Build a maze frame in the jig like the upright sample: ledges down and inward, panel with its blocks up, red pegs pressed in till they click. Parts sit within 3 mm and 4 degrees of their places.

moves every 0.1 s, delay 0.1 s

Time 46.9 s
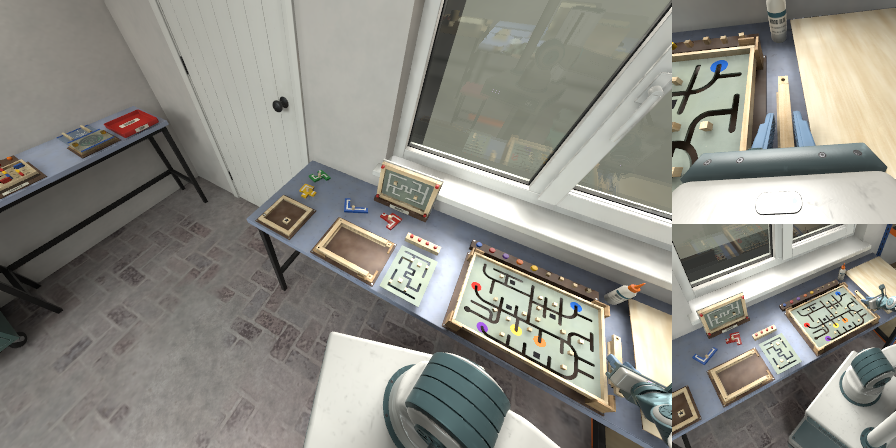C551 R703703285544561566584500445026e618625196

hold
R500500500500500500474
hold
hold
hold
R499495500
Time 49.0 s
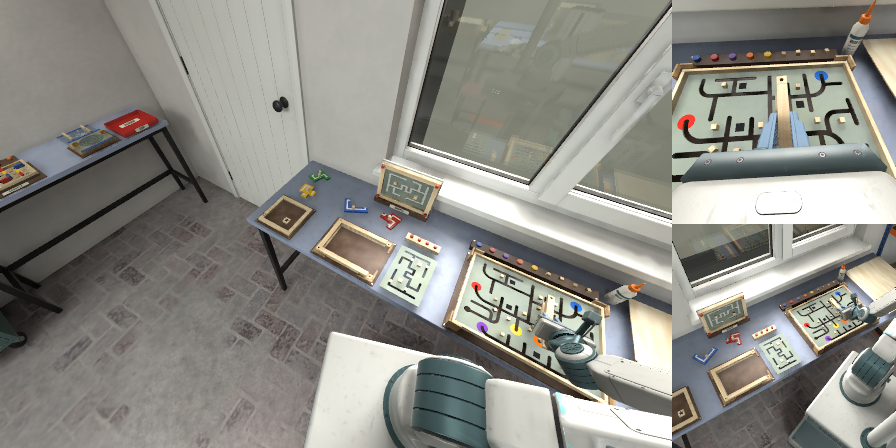C551 R653686312547562563584492446017e625573231

R454499537498499498500
R456500538
R456500539498500499500
R456500539498500499500
R455499539498500498500
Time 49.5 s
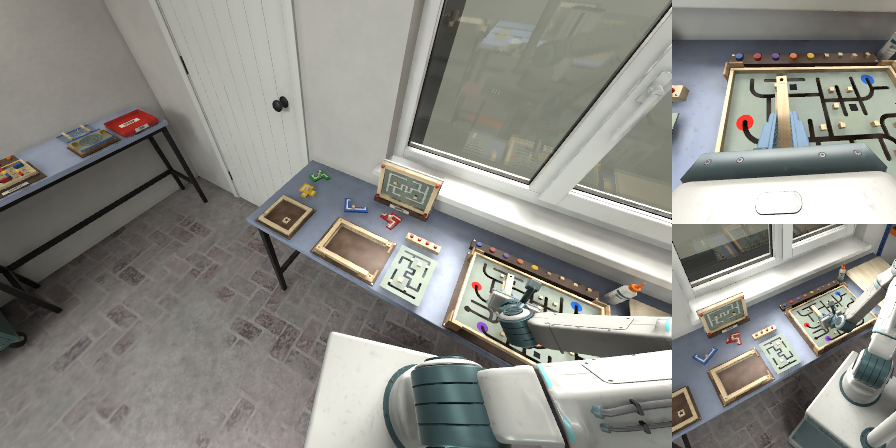C551 R630686331548563561584488447017e628572257

R454499538
R454499537499500498500e486507564
R454500536e480505564
R453499533498499498500e478507558
R450499527e479512551
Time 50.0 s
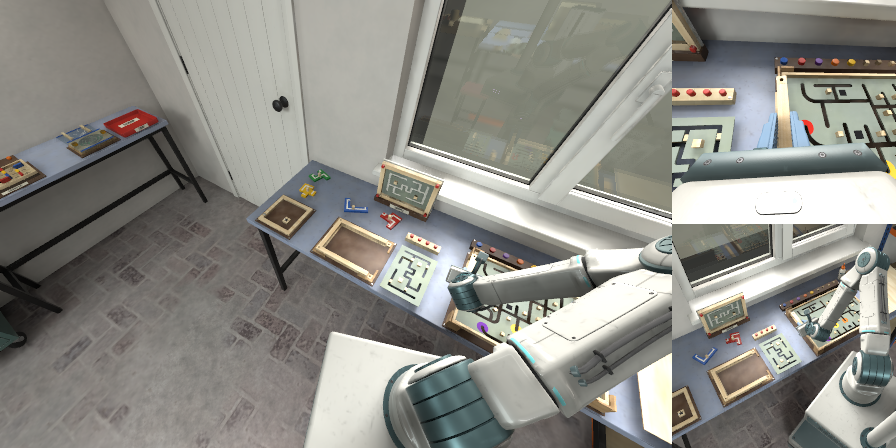C551 R604686351550563560583484447017e621577293

R447499521499500499500
R444500515499500499500
R443500511498500498500
R443499509
R443500511499500498500
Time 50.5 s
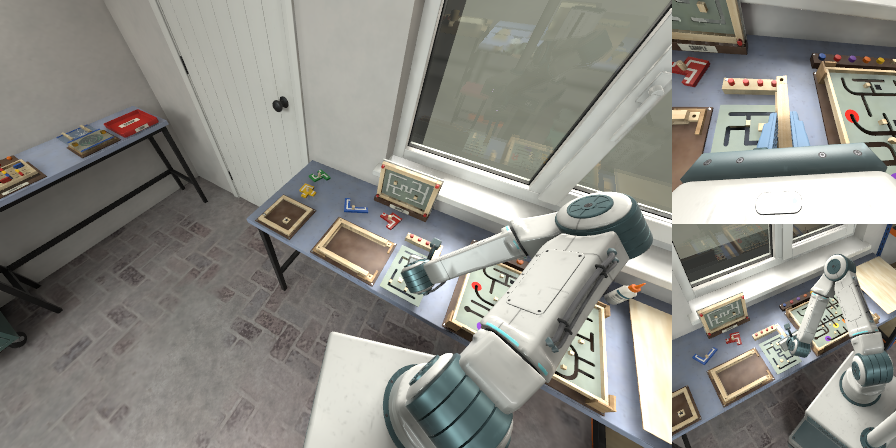C551 R578686358551564558583481448017e610583313

R444501513499499498500
R445504517498499498500
R447506521
R452510522499500499500e462523528
R461513520499500499500
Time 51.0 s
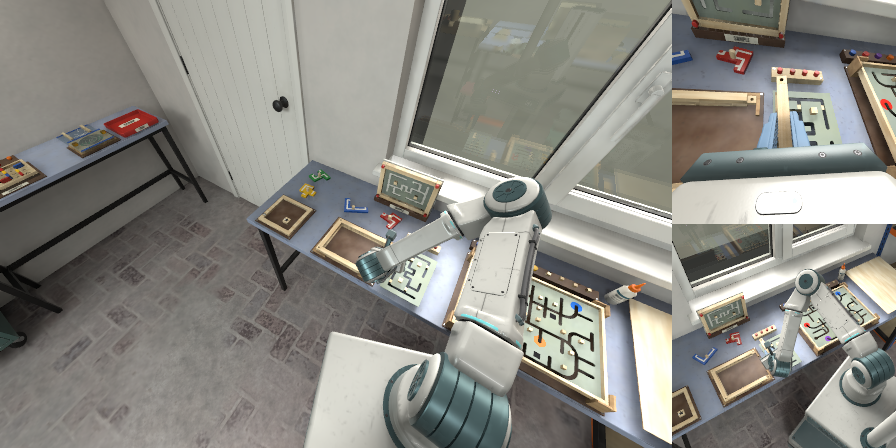C551 R550687366552564557583478449017e590593334

R474515514
R487515508
R496513502
hold
hold
